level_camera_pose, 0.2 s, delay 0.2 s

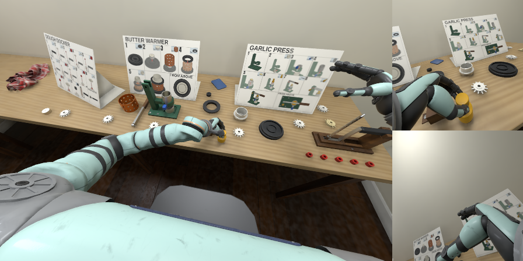R 329 187 269, -90 10 43, 42 -11 90, 81, tips 13 -10 103, 18 89 104, 3 90 105. L 111 484 314, 57 82 -10, -16 0 -99, 21, tips 13 -21 104, 17 -56 105, 3 -55 105. Base. Camera 1457, -1 83 56, 100 1 0
R582547317410510543542489590081t500500500i500500500m500500500 L528621328557582490484500401021t500500500i500500500m500500500 B500500500

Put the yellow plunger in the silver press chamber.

L522605338557582503506499400006t502483495i500513496m500505498
